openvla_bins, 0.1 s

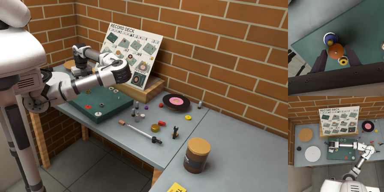R -369 -68 1264, -8 84 53, 83 -24 50, 48. Base. Camera 719, 8 -85 -52

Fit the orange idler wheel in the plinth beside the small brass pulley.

128 128 128 128 128 128 124 128 128 128
